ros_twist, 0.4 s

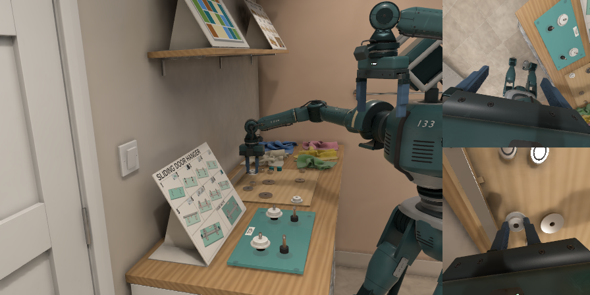R 297 -695 55, 1 1 -100, -74 67 0, 31. L 389 148 434, 0 0 -100, 0 -100 0, 110. Base. Camera 1085 823 570, -38 -90 -23, -92 40 -5

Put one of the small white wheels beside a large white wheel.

right_twist: {linear: {x: 0.065, y: 0.176, z: 0.058}, angular: {x: 0.00, y: 0.00, z: 0.00}}
right_gripper: {position: 0.022}
left_twist: {linear: {x: 0.000, y: 0.000, z: 0.000}, angular: {x: 0.00, y: 0.00, z: 0.00}}
left_gripper: {position: 0.110}
cmd_vel: {linear: {x: 0.000, y: 0.000}, angular: {z: 0.000}}
